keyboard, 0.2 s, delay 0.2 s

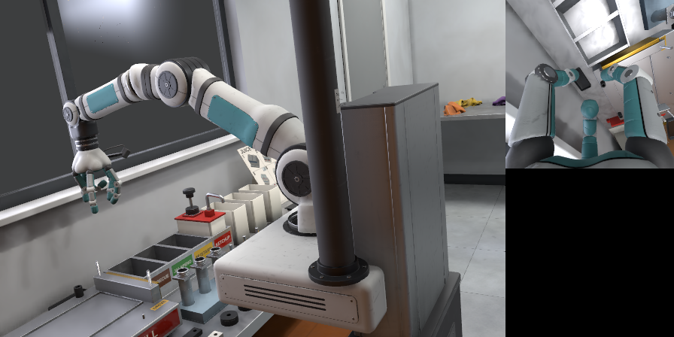R -480 314 1283, 0 100 0, -45 0 -89, 80, tips 0 -40 147, 39 -13 146, 48 66 147, 13 -17 94, -78 -25 147. Base. Camera 616, -3 21 98, 99 14 0

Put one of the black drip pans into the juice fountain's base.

> a8 f10 e12 j1 x1
